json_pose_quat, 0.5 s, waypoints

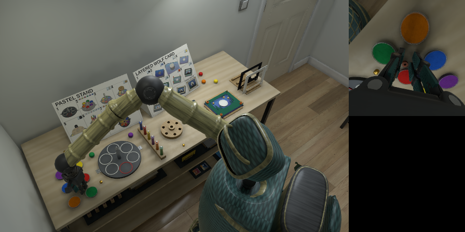R 755 197 27, -1 0 -100, 99 17 -1, 22. Base. Camera 72 503 1257, 31 -57 -76, -88 -47 0
{"arm": {"position": [0.755, 0.197, 0.027], "rotation": [0.001, -0.645, -0.764, 0.004], "gripper": 0.022}, "base": [0.000, 0.000, 0.000]}

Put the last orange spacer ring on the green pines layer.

{"arm": {"position": [0.755, 0.197, 0.020]}}
